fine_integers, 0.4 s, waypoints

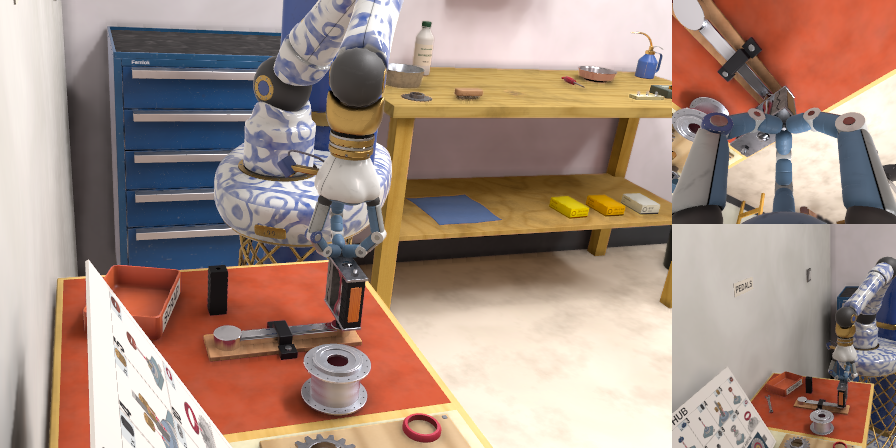R 484 214 117, 1 0 -100, -80 61 -1, 6, tips 0 -11 132, 10 6 132, -9 5 132. Base. Camera 1398 366 555, -91 -16 -39, -21 97 9
48430,21423,11665,-13897,28079,-48,552,0,-1096,13182,1018,561,13206,-852,462,13214,0,0,0

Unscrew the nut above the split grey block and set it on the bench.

48401,21344,11539,-13957,28046,-56,1486,0,-1579,13175,1340,738,13209,-1296,705,13221,-12,-5,-2
